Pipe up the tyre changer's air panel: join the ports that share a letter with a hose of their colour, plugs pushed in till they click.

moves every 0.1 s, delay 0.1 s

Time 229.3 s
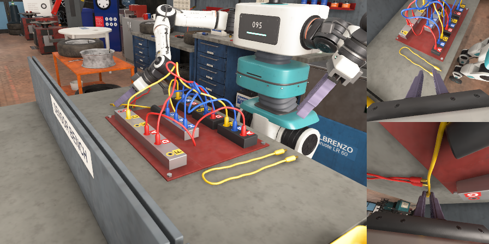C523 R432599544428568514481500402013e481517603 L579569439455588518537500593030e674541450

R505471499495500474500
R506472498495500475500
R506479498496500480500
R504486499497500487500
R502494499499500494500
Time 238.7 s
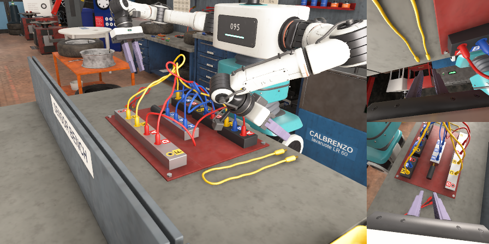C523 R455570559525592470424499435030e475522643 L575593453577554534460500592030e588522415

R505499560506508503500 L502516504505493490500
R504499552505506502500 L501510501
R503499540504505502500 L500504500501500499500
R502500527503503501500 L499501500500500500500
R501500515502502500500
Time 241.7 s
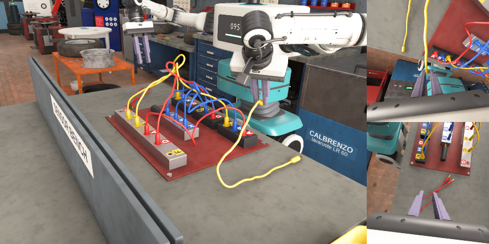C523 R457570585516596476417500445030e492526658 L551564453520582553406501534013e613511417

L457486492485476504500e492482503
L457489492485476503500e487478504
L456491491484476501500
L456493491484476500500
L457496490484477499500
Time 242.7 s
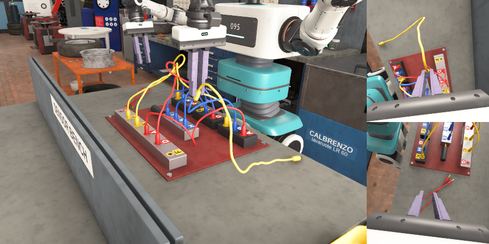C523 R457570585516596476417500445030e492526658 L505558443501600501415501447013e578487428

L465514490487477491500
R500500500 L467518490488477490500
L472524490489476489500
L479530491490476488500
L489536493492478487500
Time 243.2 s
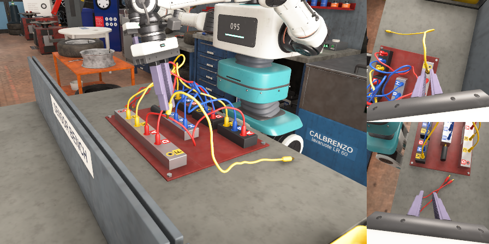C523 R457570586516596476417500445030e492526658 L488570437525596486448501415013e546494446

L498541494493479488500
L506540495495485491500
L510535497498492495500
L508524498499496498500
L505514499
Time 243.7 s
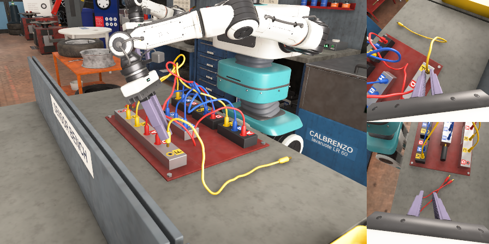C523 R457570585516596476417500445030e492526658 L490588435542590487470500405013e535511451

hold
hold
hold
L500500500
hold
L500502500500500499500
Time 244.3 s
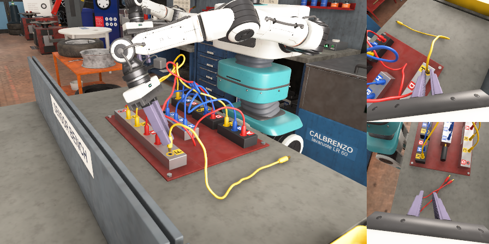C523 R457570586516596476417500445030e492526658 L490590435541590487470500405013e535511450

L500503500500500498500
L500506500
L501508500
L501510500
L500512500
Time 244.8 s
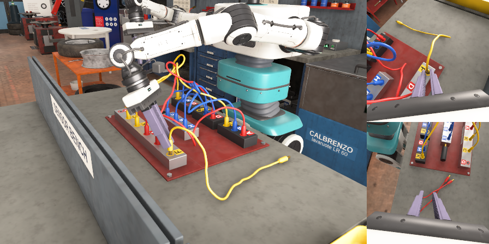C523 R457570586516596476417500445030e492526658 L491593435543589487470500405013e534514451

L500515501
L501519501501501500500
L501519502
L502522502
L502520502502500501500
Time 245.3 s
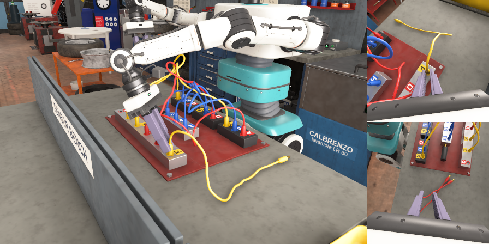C523 R457570586516596475417500445030e492526658 L491596435543589485469499405014e533517452

L501517502
L501508501502500501500
L500499500501500500500
L500497500
hold
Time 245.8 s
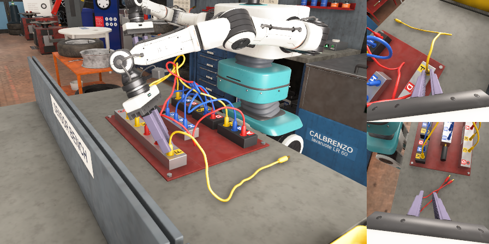C523 R457570585516596476417500445030e492526658 L491596435544589486470500405013e534517451

hold
hold
L500497500500500500512
hold
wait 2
L500500501
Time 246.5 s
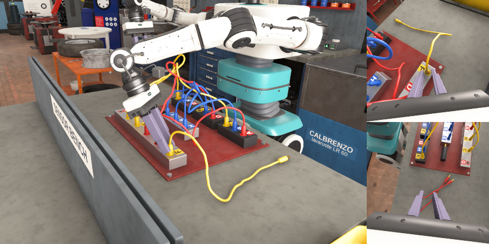C523 R457569586516596475417500445030e492526658 L491595435543589486470500405025e534516451

L498495501
L494486502500500500505
L490474503500501501500
L487464504501503502500
L487456505503509505500
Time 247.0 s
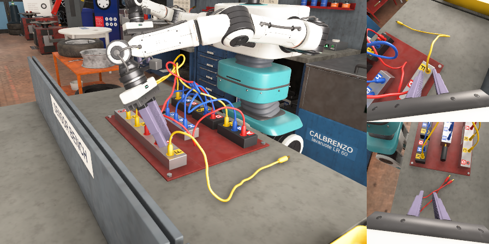C523 R457570586516596476417500445030e492526658 L487587436542590486468500405030e532513454

L490453505504516509500e519457491
L503460503505519511500
L515471502507519511500
L524478502509520511500
L532482503511522511500
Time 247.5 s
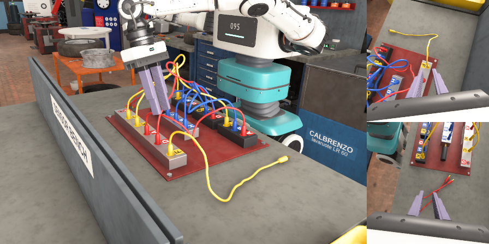C523 R457570586516596475417500445030e492526658 L488566438520597485441500420030e552491441

L539486505512524511500
L543491504513525510500e570501464
L545496504515525509500e567512469
L546500504516525507500e562522473
L547503504516525505500e556528479
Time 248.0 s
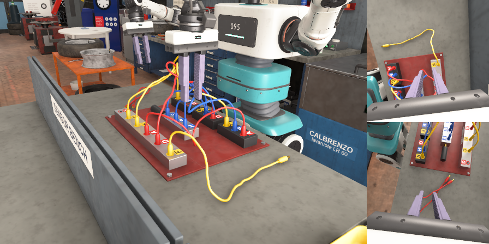C523 R457570586516596475417500445030e492526658 L510560440497600504411499455030e589494422

L547506504517525503500e549530485
L548509504517525502500e542531490
L548511504517525501500e535529494
L548514504517525499500e527527496
L547517503517525497500e519521498
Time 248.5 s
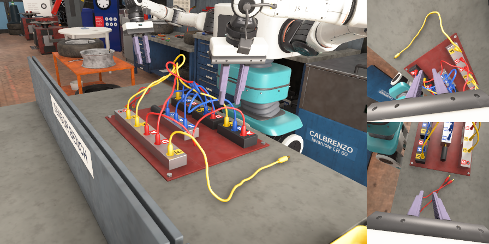C523 R457570586516596475417500445030e492526658 L536564443500593536400499501030e612510417

L546521502517525496500
L544524501516525494500
L542527501516525493500
L539530501515525492500
L534533500514525491500
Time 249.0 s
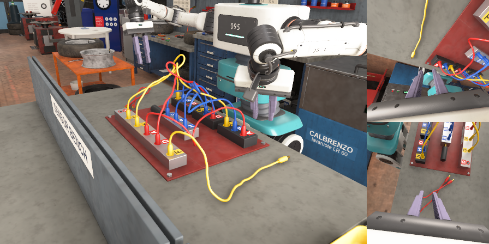C523 R457570586516596475417500445030e492526658 L558575444526579556409500542030e615517416

L529536499512525490500
L522535498511523490500e463508496
L516530498508519491500e463508498
L510523498505514494500
L507515499503509496500
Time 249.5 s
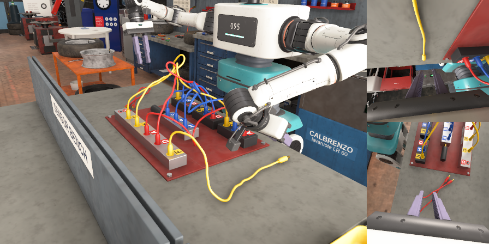C523 R457570586516596476417500445030e492526658 L573595443565556551437501578030e595523414

L504508499502505498500
hold
hold
hold
L499505499
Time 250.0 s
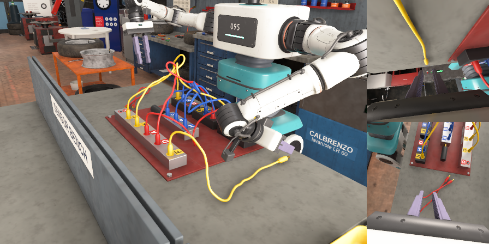C523 R457570586516596476417500445030e492526658 L575598443569553549443500582030e593525414

L499511499500501500500
L499517499500502500500
L499520498
L499516498499501501500
L500510499499501501470
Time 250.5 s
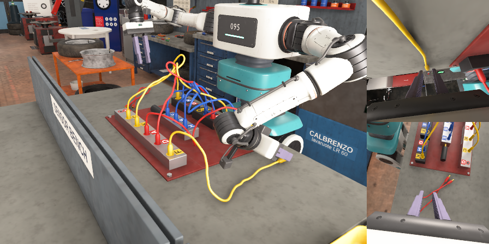C523 R457570586516596476417500445030e492526658 L574605442570553547444500583030e589528415

L500505500
hold
hold
hold
hold
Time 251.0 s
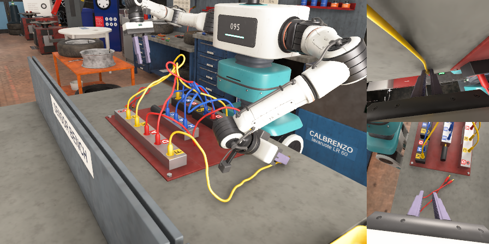C523 R457570586516596476417500445030e492526658 L574607442570554546445500583014e589529415

L500499500
R500500500 L500485499498500503500
L499470499495500508500e526480498
L497467499490500515500e541474500
Re500501500 L496470497486500521500e551480503
L495472497485500523500e556491506
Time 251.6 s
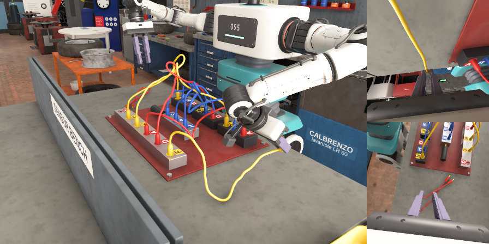C523 R457570586516596475417500445030e491527658 L573594441556574537445500584014e606520415

L495473496486500522500e550495509
L496480497489500517500e536500509
L497486499493500511500e522505506
L498493499497500504500
hold
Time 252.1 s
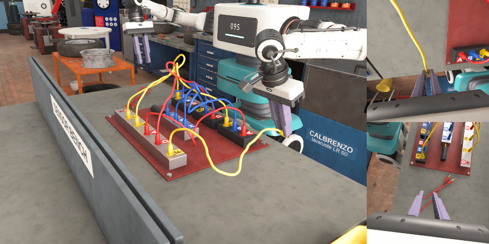C523 R457569586516596475417500445030e492526658 L571584440532592521445500583014e624520418

hold
hold
hold
hold
B495500500
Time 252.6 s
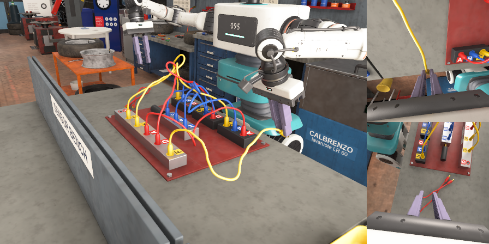C523 R457570586516596476417500445030e492526658 L571584440533592521445500583014e623520418

B483500500
B467500500
B455500500
B450500500
L501500500500500501500 B454500500
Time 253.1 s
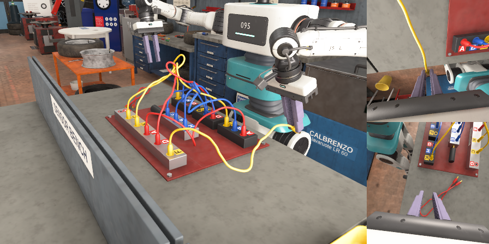C523 R473570595516596476417500445030e507526668 L586584450533592521445500583014e639520428

B465500500
B482500500
hold
L497501499
hold
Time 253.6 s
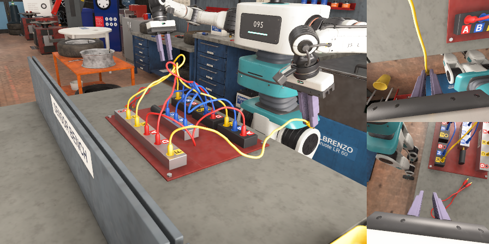C523 R481570600516596475417500445030e516526673 L594584455532592522445500583014e648520433

hold
hold
hold
hold
L499499502
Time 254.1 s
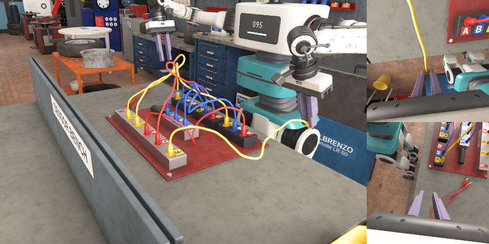C523 R480570600516596476417500445030e515526673 L594584455532592522445500583014e647520433

L490494513501501499500
L480489526501502498500
L472483536501504498500
L467479541501504499500
L466477542500503501500e451472502
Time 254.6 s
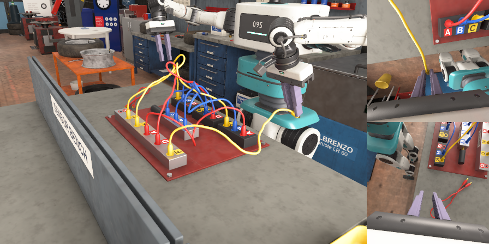C523 R481570600516596476417500445030e515526673 L585578467536591521449501586014e635514431

L465476542499503504500
L464475542498504506500
L464476542497504508500
L463478541496503510500e461471519
L462478541495503513500
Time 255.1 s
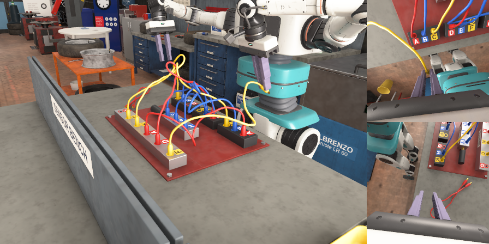C523 R480570600516596476417500445030e515526673 L563565492527596512456501590014e604496437

L460479541494504515500
L459481542493504517500
L457484542492504520500e473469535
L457487542492504523500e478469538
L458496537492504524500e481474537
